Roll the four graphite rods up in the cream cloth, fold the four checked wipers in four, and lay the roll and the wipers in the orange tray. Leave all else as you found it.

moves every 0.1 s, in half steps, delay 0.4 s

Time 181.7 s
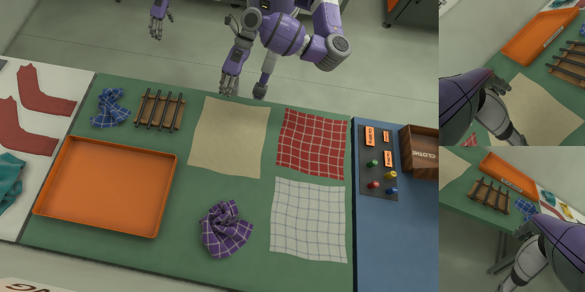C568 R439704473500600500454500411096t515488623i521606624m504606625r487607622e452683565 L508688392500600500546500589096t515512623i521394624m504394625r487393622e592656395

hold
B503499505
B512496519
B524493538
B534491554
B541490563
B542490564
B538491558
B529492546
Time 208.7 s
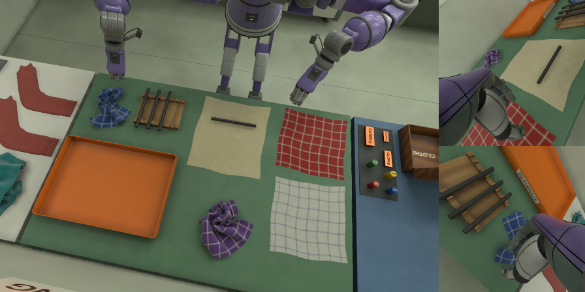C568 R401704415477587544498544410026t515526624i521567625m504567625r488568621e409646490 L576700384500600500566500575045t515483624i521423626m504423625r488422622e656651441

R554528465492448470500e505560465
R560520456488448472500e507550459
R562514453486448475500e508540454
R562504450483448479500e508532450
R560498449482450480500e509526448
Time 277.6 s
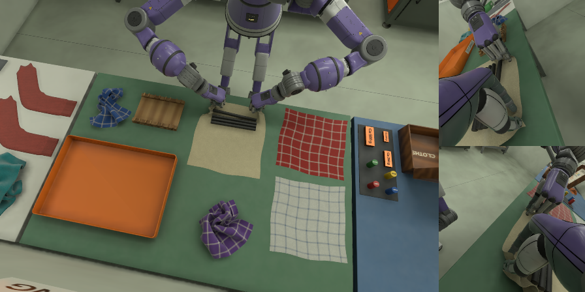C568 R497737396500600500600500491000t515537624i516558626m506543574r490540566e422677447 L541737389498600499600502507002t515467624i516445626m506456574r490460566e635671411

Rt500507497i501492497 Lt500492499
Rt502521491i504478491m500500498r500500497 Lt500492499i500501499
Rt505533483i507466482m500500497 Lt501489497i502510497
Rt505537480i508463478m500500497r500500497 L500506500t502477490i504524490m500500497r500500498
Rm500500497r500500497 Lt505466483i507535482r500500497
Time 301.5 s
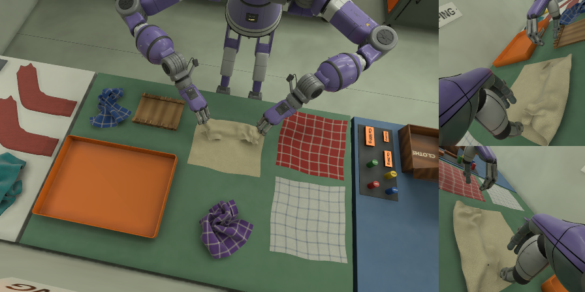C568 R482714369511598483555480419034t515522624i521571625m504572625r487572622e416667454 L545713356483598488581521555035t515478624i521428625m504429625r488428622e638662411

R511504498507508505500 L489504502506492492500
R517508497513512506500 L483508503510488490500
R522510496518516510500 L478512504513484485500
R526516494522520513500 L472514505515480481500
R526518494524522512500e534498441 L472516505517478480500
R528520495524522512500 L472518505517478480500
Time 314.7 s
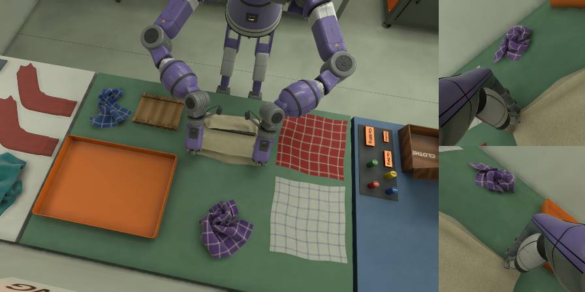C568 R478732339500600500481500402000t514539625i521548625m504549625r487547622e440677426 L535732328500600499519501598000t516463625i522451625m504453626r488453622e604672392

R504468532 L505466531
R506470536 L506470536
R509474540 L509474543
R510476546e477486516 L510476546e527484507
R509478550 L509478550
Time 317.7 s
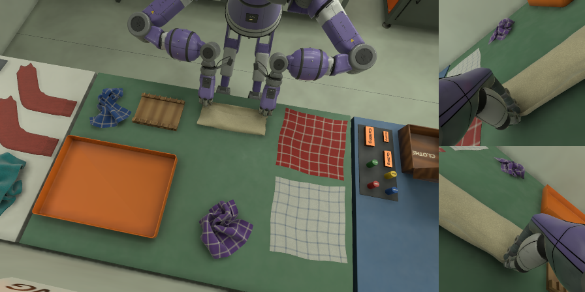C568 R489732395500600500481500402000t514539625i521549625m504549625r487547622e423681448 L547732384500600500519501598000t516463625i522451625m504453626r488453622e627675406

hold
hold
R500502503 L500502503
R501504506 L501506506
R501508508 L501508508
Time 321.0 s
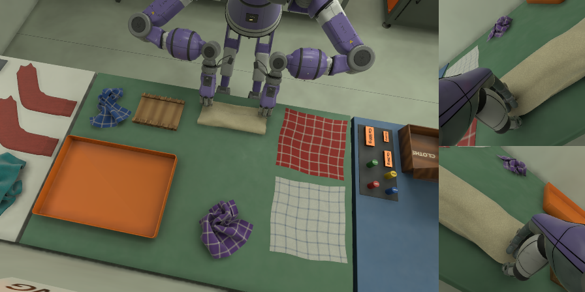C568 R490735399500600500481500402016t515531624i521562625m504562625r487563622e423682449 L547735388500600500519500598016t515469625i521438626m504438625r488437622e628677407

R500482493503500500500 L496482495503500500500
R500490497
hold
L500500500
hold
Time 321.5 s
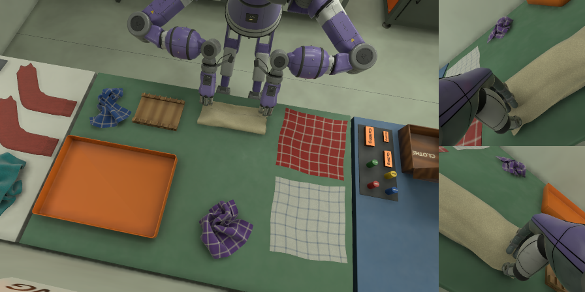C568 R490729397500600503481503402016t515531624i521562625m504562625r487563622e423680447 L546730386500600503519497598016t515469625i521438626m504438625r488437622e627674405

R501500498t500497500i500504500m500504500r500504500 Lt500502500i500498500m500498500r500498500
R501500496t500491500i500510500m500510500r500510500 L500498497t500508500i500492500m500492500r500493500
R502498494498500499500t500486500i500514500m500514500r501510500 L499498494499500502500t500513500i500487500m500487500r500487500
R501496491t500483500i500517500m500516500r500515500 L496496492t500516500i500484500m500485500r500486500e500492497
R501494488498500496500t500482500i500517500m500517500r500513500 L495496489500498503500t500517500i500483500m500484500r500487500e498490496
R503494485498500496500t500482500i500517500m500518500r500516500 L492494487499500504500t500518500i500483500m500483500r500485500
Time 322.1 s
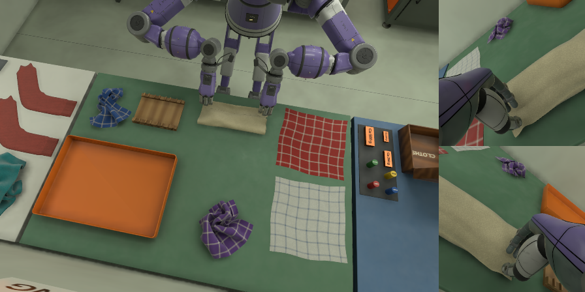C568 R490728396500600504481504402023t515528624i521566625m504566625r487567622e424680447 L546729386501600503519497598021t515471625i521435626m504435625r488435622e627674405

R503494485498500496500t500482500i500517500m500518500r500517500 L490494486498500506500t500518500i500483500m500482500r500483500
R505494482497500498500t500487500i500511501m500515500r500515499 L491492484t500516500i500484500m500483500r500481500
R504494481497500498500t500491500r500512499 L491494484499500504500t500511499
R504496481498500496500i500504500 L490496483499500504500
R503496482498500496500 L493496483498500506500
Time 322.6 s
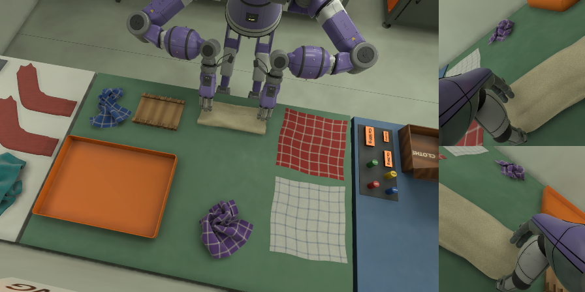C568 R491727393503600501481502402084t515497625i521597625m504597625r488593622e424679446 L544727382497600502519498598081t515501625i521405626m504406626r488407622e627673404

R503498482498500496500 L491496484
R504498481496500495500r500501500 L491498484499500504500
R505498482 L490500483499500504500
R505500482498500496500e501496491 L491500484499500504500
R505500482499500494500 L491500484501500506500
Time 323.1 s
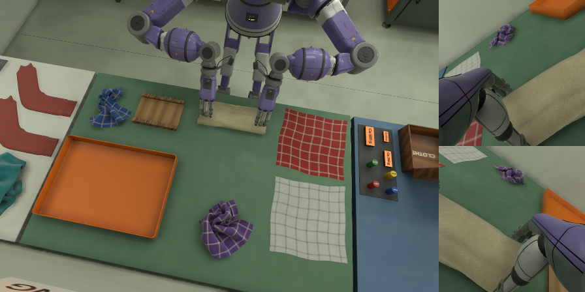C568 R492726388506600500481501402096t515492624i521603625m504603625r488602621e425679445 L542726378494600502519500598096t515508624i521398625m504398626r487398622e626672404

R505502482 L491500484
R505502482501500496500 L491502484500500503500
R505504482499500494500 L491504484499500504500
R505506482 L491506484501500506500
R505506482498500496500 L491506484501500506500
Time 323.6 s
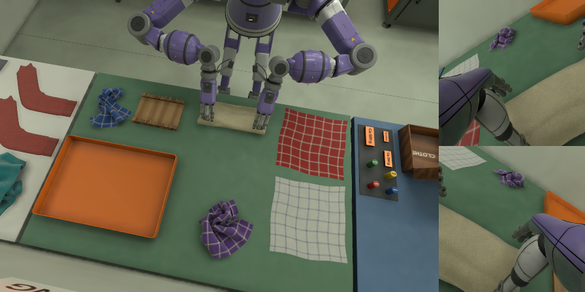C568 R493726383510599498481500402096t515491624i521603625m504603625r487603621e425679443 L540726374490599502519500598096t515508624i521398625m504398626r487398622e625673403

R504504483498500496500 L492506487e495496497
R505504486 L492504490500500503500
R504504491500500497500 L494504491500500503500
R502504494
L500500497
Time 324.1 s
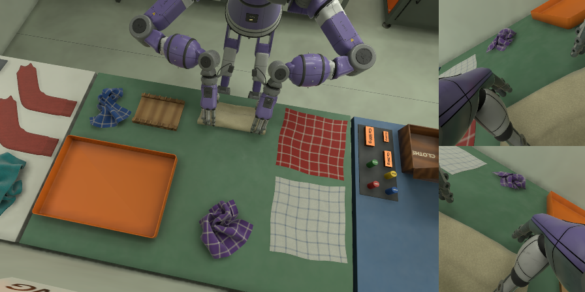C568 R495727378514599497481500402096t515491624i521603625m504603625r487603621e427680442 L537727370486599503519500598096t515508624i521398625m504398626r487398622e624673403

R501500498 L498500499
hold
hold
R500502500t500504500i500499500m500497500r500497500 L500502500t500496501i500503500m500502500r500502500
R501504498500500503500t500506500i500493500m500495500r500494500 L498504499498500499500t500494501i500505500m500504500r500504500
R502508497499500504500t500506500i500496500m500495500 L498508499498500496500t500494500i500505500m500504500
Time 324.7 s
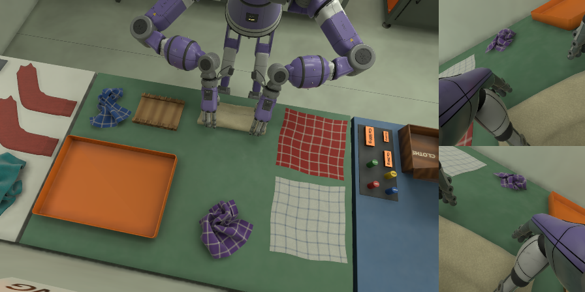C568 R496728377515599497481500402096t515491624i521603625m504603625r487603621e427680441 L536728369485599503519500598096t515508624i521398625m504398626r487398622e624673403

R502510497498500506500t500504500i500496500m500495500r500495500 L497510498497500493500i500504500m500504500r500504500
R504514498500500507500t500503500i500499500m500499500 L496512499496500492500t500498500m500504500r500504500
R504514498500500507500t500508501i500496500m500497500 L496514499497500493500t500497501i500503500m500502500
R503516500500500507500t500501500i500501500m500499500 L497518500499500494500t500499500i500501500m500501500r500501500
R501516498t500498500i500499500m500498500 L498518499498500496500t500498500r500501500
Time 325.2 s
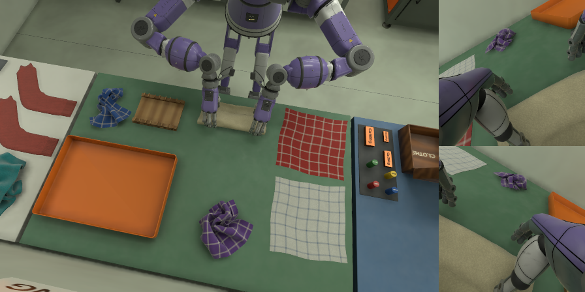C568 R496729376512599497481499402083t515499624i521597626m504596625r488596621e428681440 L536730369488599501519501598083t515502624i521405626m504403626r488403622e622674402

R500518500500500503500 L498516499t500494500i500502500m500501500
R500518500 L500516500500500497500t500492501i500504501m500502500
R500514500 L500514500t500502500i500499500m500501500
R500512500 L500512500t500506499
R500510500 L500510500t499507499
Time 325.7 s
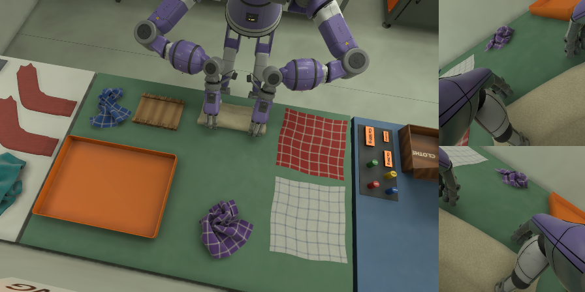C568 R496733376507600497481498402080t515500624i521595626m504595625r488595621e431683439 L535734368492600499519502598078t515498625i521407626m504405626r488405622e620677401

L500508500
R500502500 Lt500501500
R500502500 Lt500499500
hold
hold
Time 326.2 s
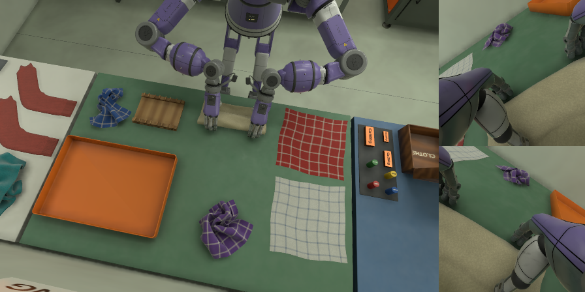C568 R496736376507600497481498402080t515499624i521594626m504594625r488595621e431684439 L535737368493600500519502598081t515502624i521406626m504406626r488405622e619678401

Rm500499500r500499500
Rt500505500i500496500m500495500r500494500 Lt500495500i500504500m500505500r500504500
Rm500495500
Ri500496500m500495500r500494500 Lt500495500i500504500m500505500r500504500
Rt500505500i500496500m500495500r500494500 Lt500495500i500504500m500505500r500504500
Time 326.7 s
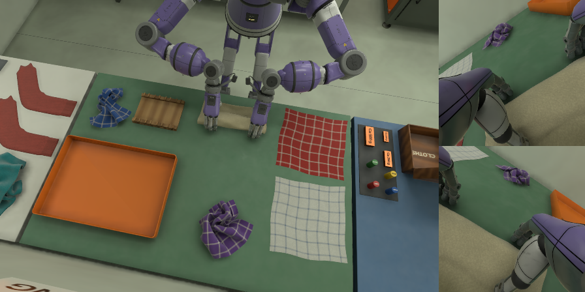C568 R496736376507600497481498402079t515499624i521594626m504594625r488594621e431684439 L535737369493600500519502598080t515501624i521406626m504406626r488406622e619678401

Ri500496500m500495500r500495500 L500500500t500495500i500504500m500505500r500504500
Rt500505500i500496500m500495500r500495500 Lt500495500i500504500m500505500r500504500
Rt500504500i500496500m500495500r500495500 Lt500495500i500504500m500505500r500504500
Rt500504500i500496500m500495500r500495500 Lt500495500i500504500m500505500r500504500
Rt500505500i500496500m500495500r500495500 Lt500495500i500504500m500505500r500505500
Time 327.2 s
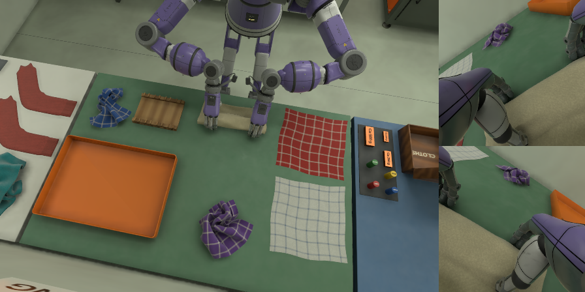C568 R496736376507600497481498402066t515506624i521587626m504586625r488585621e431684439 L535737369493600500519502598067t515495624i521412626m504414626r488412622e619678401

Ri500496500m500495500r500495500 Lt500495500i500504500m500505500r500505500
Rt500505500i500495500m500495500r500495500 Li500505500m500506500r500505500
Ri500495500m500495500r500495500 Lt500495500i500505500r500505500
Rt500501500i500495500m500495500r500495500 Lt500499500i500505500m500506499r500505500
R500502500502500501500t500501500i500495500m500495500r500495500 Lt500499500i500505500m500507499r500505500
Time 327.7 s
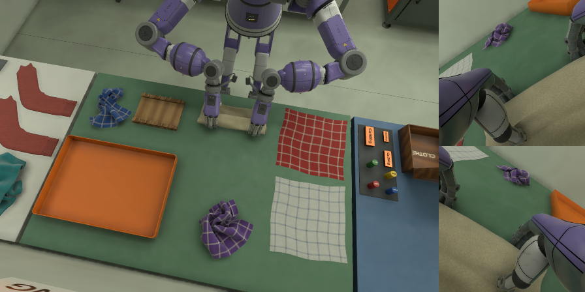C568 R496736376507600497481498402057t515509624i521581626m504581625r488578621e431684439 L535736369493600500519502598057t515490624i521418626m504420626r488419622e619678401

Rt500501500i500495500m500494500r500495500 Lt500499500i500506500r500506500
Rt500501500i500494500m500494500r500495500 Lt500499500i500506500m500506499r500506500
Ri500494500m500494500r500495500 Li500506499m500506499r500506500
Rt500502500i500493499m500494499r500495500 Lt500498500i500507499m500506499r500506500
Ri500492499m500493499r500494500 Lm500506499r500506500
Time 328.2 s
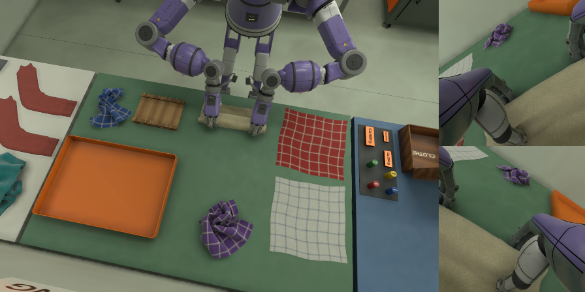C568 R496736376507600497481499402056t515506624i521577626m504577626r488572622e431684439 L535736368493600500519502598055t515494624i521424626m504424626r488427622e619678401

Rr500494500 Lm500506500r500506499
Rt499504501m500494500r500494500 Li500505500m500506500r500506499
Rt499504501i501500500m500494500r500493499 Lt500496500i500505500m500506499r500506500
Rt499503501m500494500r500493499 Li500506500m500502499r500505500
Rt499502500i500499500m500498499r500495499 Li500507500r500505500
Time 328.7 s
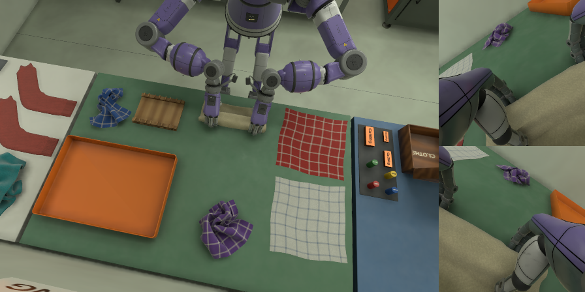C568 R496736376507600497481499402055t516501624i521571626m504571626r487564622e431684439 L535736368493600500519502598055t515498624i521428625m504428626r488436622e619678401

Rt500508500i500496499m500497498r501502499 Lt500494501i500504499m500503499r500497500
Rt500513501i499494499m500496498 Lt500489500i500506498m500505498
Rt500514501i500494499 Lt501484500i499509497m500506498
hold
Rr500499500
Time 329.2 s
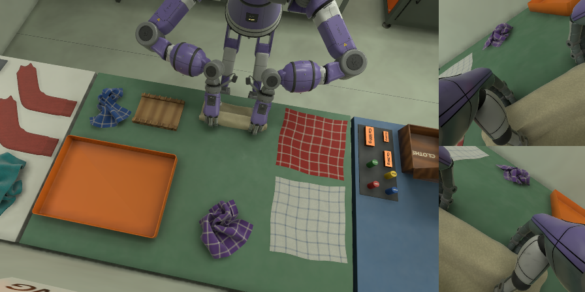C568 R496736376507600498481499402055t516499624i521569625m504569626r487562622e431684439 L535736368493600500519502598055t515498624i521429626m504429626r488440622e619678401

Rm501495499
hold
hold
hold
hold
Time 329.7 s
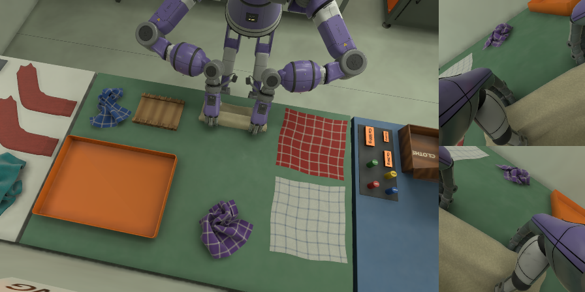C568 R496736376507600498481499402054t516500624i521569625m504569626r488563622e431684439 L535736369493600500520502598054t515498624i521429626m503429625r488437622e619678401

hold
hold
hold
hold
hold
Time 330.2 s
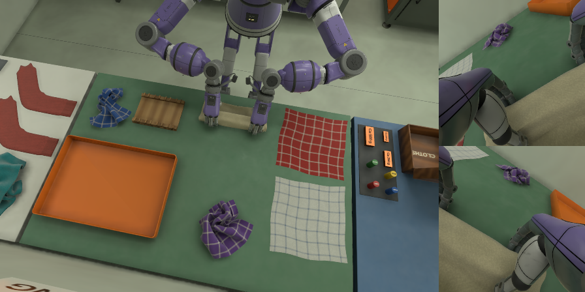C568 R496736376507600498481499402054t516500624i521569625m504569626r488563622e431684439 L535736369493600500520502598054t515498624i521429626m503429625r488437622e619678401

hold
hold
hold
hold
hold
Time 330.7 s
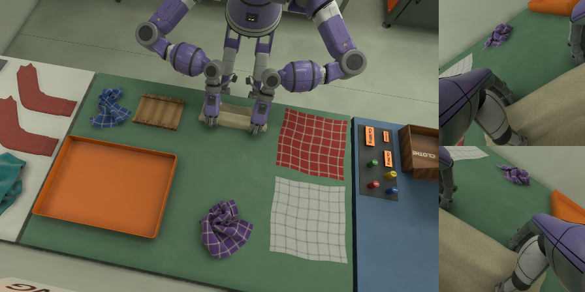C568 R496736376507600498481499402054t516500624i521569625m504569626r488563622e431684439 L535736369493600500520502598054t515498624i521429626m503429625r488437622e619678401

hold
hold
hold
hold
R500498500 L500500500
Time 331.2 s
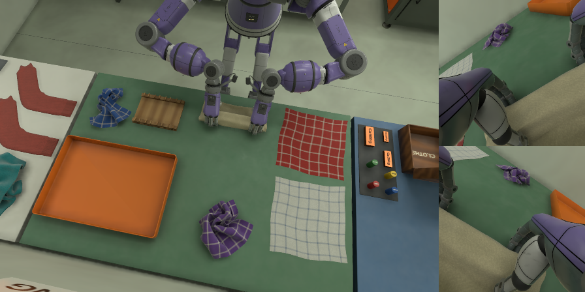C568 R496736376507600498481499402054t516500624i521569625m504569626r488563622e431684439 L535736369493600500520502598054t515498624i521429626m503429625r488437622e619678401

R500496500 L500498500
R501492498 L500492500
R501488498 L501490498
R501486498t500513501 L500488497
R500488497t500511500i499495499m500495499r500498500e497490493 L500488497t500489500i500505500r500501499
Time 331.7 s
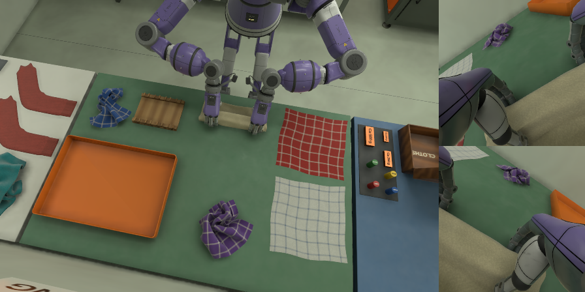C568 R496736376507600498481499402054t516500624i521569625m504569626r488563622e431684439 L535736369493600500520502598054t515498624i521430625m503429625r488437622e619678401

R500486497t500509499i500493499m500493499r500494500e497488493 L498486499t500493499i500505500m500505500r500505499e499490494
R500486500t500509498i500492499m500492499r500492500 L500486500t500493499i500506500m500506500r500506500e499488494
R500484500t500508499i500492500m500492500r500492500 L500484500t500493499i500506499m500506500r500505500
R498486499t500506499i500493500m500494500r500493500 L500486500t500494500i500506500m500506500r500505500
R498490499t500506500i500494500m500494500r500494500 L500488497t500495500i500505500m500505500r500505500
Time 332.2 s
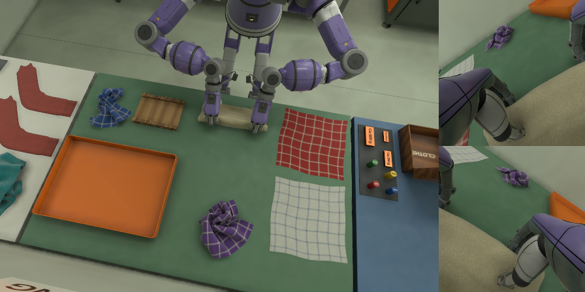C568 R496732376507600498481499402029t516516624i521560624m504560624r488559622e431682438 L535732368493600500519502598029t516482624i520440624m504436624r488440621e619676401

R500494500t500506499i500494499m500494499r500494500 L500492497t500495500i500505500m500505500r500505500
R500496500t500506499i499494499m500494499 Lt500494499i500505499m500505500r500505500
Rt500506499i499494499m500495500 Lt500494499i500505499m500505500r500505500
Ri500495499m500496500 Lt500495499i500505499m501505499r500505500
Rt500505500i500495499m500496500 Lt500496500i500504500
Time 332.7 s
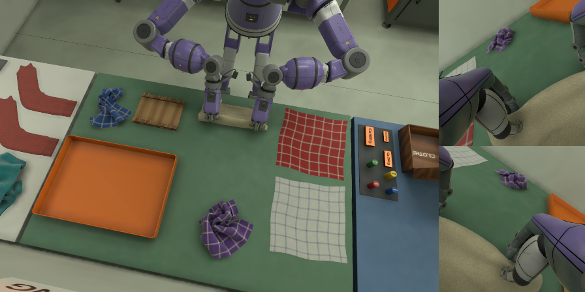C568 R496730376507600498481499402010t516525623i521550624m504551624r488549622e430681438 L535730368493600500519502598013t516474623i520447624m504444624r487447622e619674400

Rt500505500i500495499 Lt500497500i500504500m500504500
Rt500505500 Lt500496499i500504499m500504500
Rt500507499 Lt500495499i500505498m500504500
hold
Lt500494499i499505498m500503499
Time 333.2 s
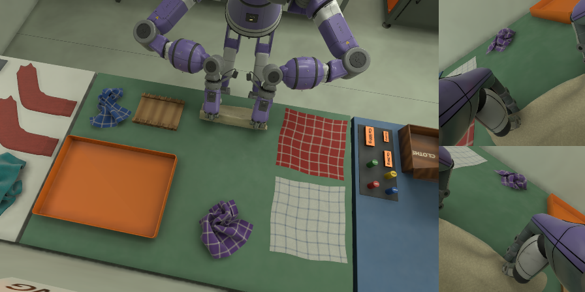C568 R496729376507600498481499402000t516530623i521545624m504544624r488547622e430681437 L535729368493600500519502598001t516468623i521453624m504451624r487453622e619674400

hold
Lt500493499
hold
hold
hold
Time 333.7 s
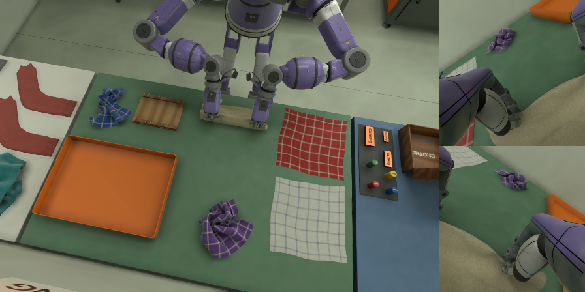C568 R496729376507600498481499402000t516531624i521544623m504544624r488547622e430681437 L535729368493600500519502598000t515468623i521454624m504454624r487453622e619674400

Lt501493498
hold
hold
R500496500 L500496500
R500494500 L500494500
